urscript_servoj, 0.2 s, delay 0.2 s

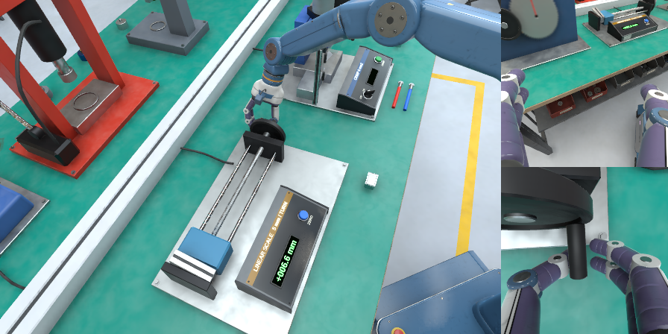R joints 107 66 45 13 -49 -31, 473 -717 42, 39 11 -91, 69 -70 21, 12, tips 0 -16 145, 12 14 146, -12 14 147. L joints 121 41 69 46 -74 -45, 623 328 222, 30 -87 -40, -95 -29 -8, 126, tips 0 75 145, 12 -74 147, -12 -74 147. Torso joints 766. Camera 663 -58 772, -13 -57 -81, -94 34 -9
servoj([1.8596, 1.1457, 0.7784, 0.2268, -0.8548, -0.5328]) # right
rq_move(230) # right
set_thumb([0.000, -0.016, 0.145]) # right
set_index([0.012, 0.014, 0.146]) # right
set_middle([-0.012, 0.014, 0.147]) # right
servoj([2.1145, 0.7218, 1.2110, 0.8023, -1.2871, -0.7867]) # left
rq_move(0) # left
set_thumb([0.000, 0.075, 0.145]) # left
set_index([0.012, -0.074, 0.147]) # left
set_middle([-0.012, -0.074, 0.147]) # left
set_torso([0.766])

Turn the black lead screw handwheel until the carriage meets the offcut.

servoj([1.9406, 1.1563, 0.7589, 0.1068, -0.9093, -0.4540]) # right
rq_move(231) # right
set_thumb([0.000, -0.015, 0.145]) # right
set_middle([-0.012, 0.014, 0.146]) # right
servoj([2.1129, 0.7206, 1.2102, 0.8039, -1.2872, -0.7870]) # left
